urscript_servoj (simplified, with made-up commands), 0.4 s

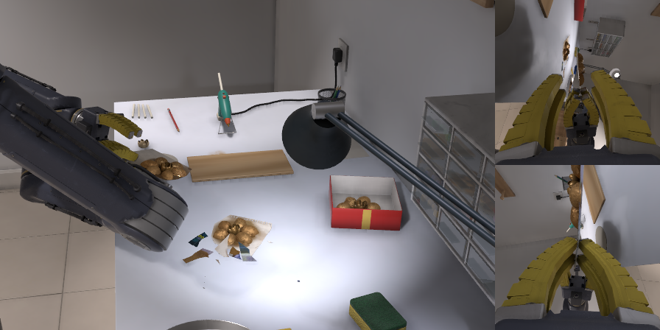R joints 47 11 -117 116 -10 -106 51, 411 126 112, 86 49 -16, -24 9 -97, 0. L joints -3 56 -38 113 164 -20 168, 432 196 104, 53 -84 -14, 27 2 96, 45. Camera 141 -1226 805, 34 82 -47, 92 -38 0
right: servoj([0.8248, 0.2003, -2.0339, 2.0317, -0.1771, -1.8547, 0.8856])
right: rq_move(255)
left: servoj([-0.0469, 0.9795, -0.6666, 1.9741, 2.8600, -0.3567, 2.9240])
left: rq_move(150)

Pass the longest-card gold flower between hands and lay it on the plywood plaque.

left: servoj([-0.0071, 0.9690, -0.7060, 1.9691, 2.8442, -0.3363, 2.9340])
left: rq_move(152)
